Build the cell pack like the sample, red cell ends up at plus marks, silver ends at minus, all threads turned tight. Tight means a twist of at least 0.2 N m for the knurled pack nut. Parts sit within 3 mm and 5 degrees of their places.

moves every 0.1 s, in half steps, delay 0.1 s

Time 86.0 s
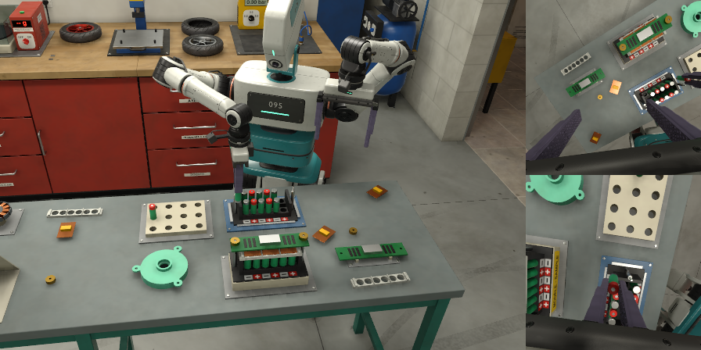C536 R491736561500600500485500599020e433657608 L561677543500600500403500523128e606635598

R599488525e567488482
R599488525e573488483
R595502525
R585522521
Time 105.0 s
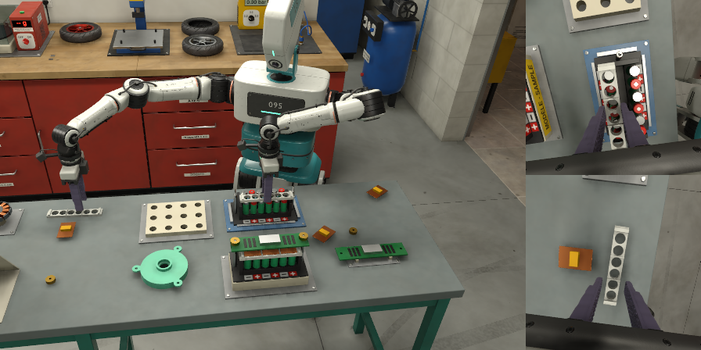C536 R356762567500600500490500599044e396689630 L511750568501600500486500599029e583661569

hold
hold
R502524501 L500500500
R503548502500502500500 L500502500502498501500
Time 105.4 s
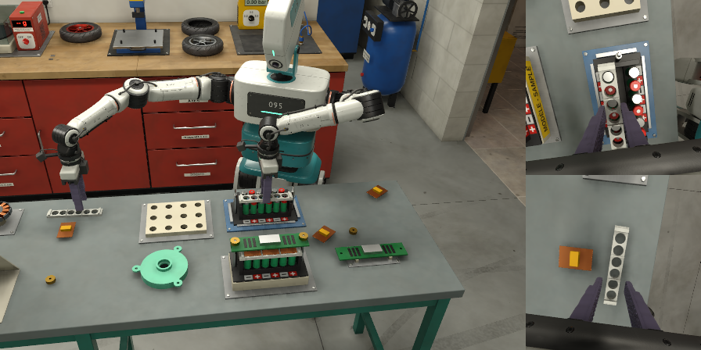C536 R356763567500600500490500599044e396689630 L511751568500600500486500599029e583661569

R502548501 L500510500
R500536500 L501516498500500500500
R500518500 L500514500
L500510500
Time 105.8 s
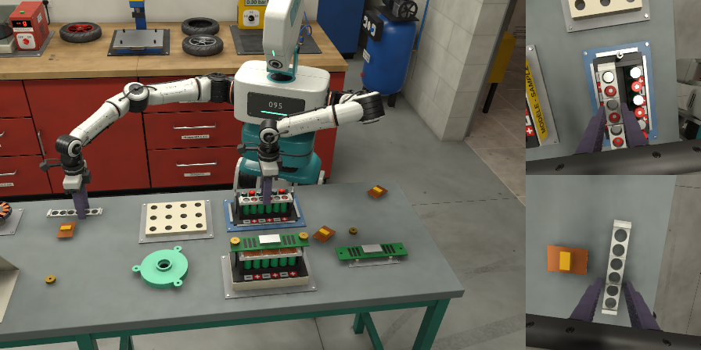C536 R357772567500600500490500600044e396692630 L511753568500600501485499599029e583662568

L500506500
hold
R500500500
hold
R500500500500500500477 L500500500500500500510
L500500500500500500509
hold
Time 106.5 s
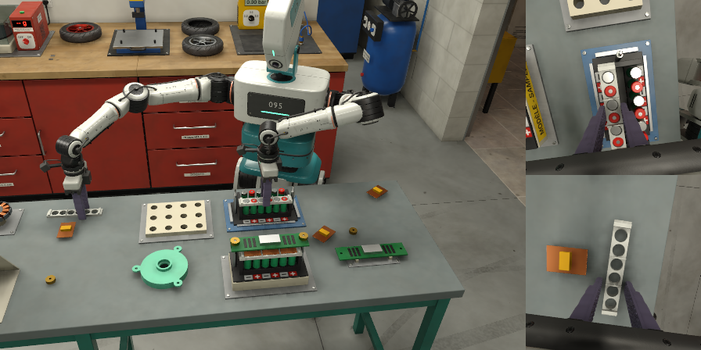C536 R357772567500600500490500600044e396693630 L511754568500600501485499599029e582663568

hold
hold
hold
R500494500 L500496500
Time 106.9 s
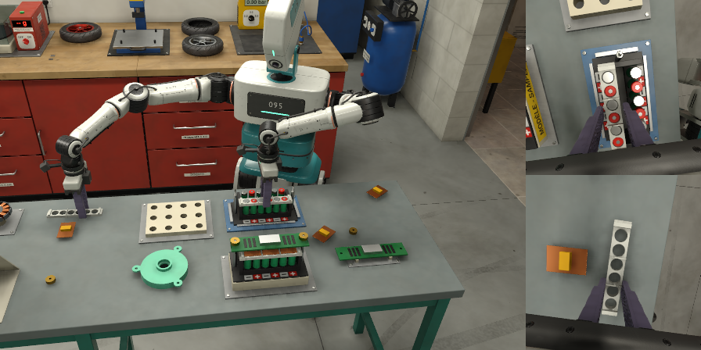C536 R356772567500600500490500600029e396693630 L511754568500600501485499599038e582663568

R503466499e501478503 L504472498500506500500
R507432500 L512446496500512500500
R524412503 L539448486500522500500e545484511
R542408504500498500500 L564468471500530500500e568496508
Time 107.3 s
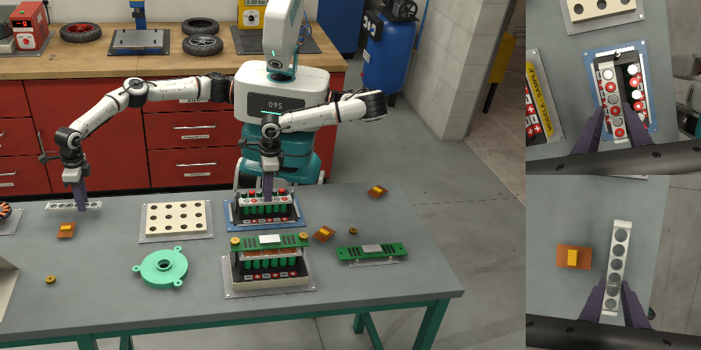C536 R358762567500600500490500600029e395688631 L513747567500600500492500600038e585661569

R564422506 L579494466500534500500e579514505
R584442508 L584512465500534500500e581524505
R597464510 L585520463500534500500e579528508
R606480510 L585522463498534499500e574530512
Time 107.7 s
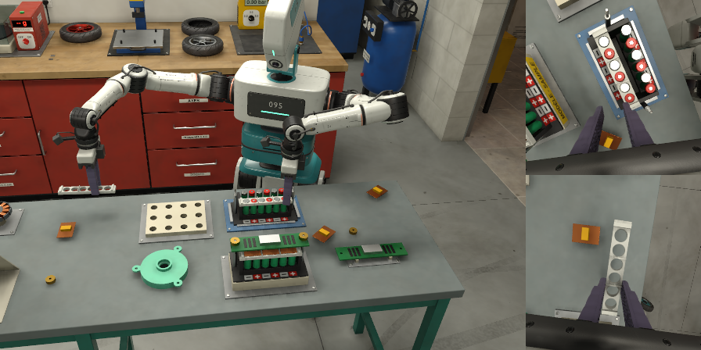C536 R373746568499600499489501599029e393679641 L531746560499600500518500598038e602663571

R609490510502498497500 L585522463498534499500e571532517
R609492510 L583520464500536500500e566530521
R609492510 L583524464501536498500
R607492508 L576528467498534499500
